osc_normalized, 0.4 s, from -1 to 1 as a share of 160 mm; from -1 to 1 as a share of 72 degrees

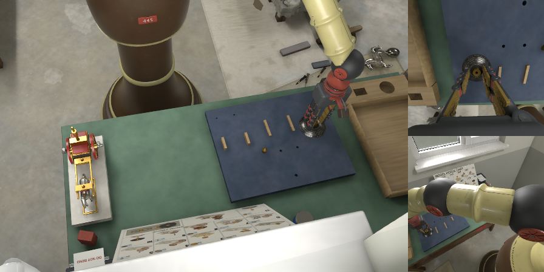R 624 456 58, 0 0 -100, -2 -100 0, 34. Camera 1151 -96 1126, -46 16 -88, 26 97 4

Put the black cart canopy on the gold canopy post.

[-0.005, -0.001, -0.001, 0.006, 0.003, 0.000, 0.88]
